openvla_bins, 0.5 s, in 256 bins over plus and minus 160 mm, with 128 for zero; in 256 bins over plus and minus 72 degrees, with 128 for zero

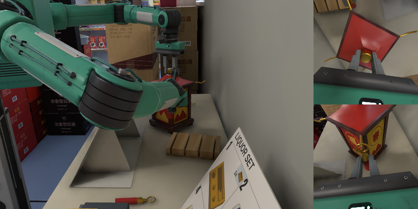R 56 0 1075, 5 18 98, 100 -3 -4, 16. L 58 -142 1168, 3 93 35, -85 -16 50, 27. Base. Camera 528, -4 -94 -35

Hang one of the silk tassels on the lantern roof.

128 129 130 128 128 128 0 128 128 128 128 128 128 0 128 128 128
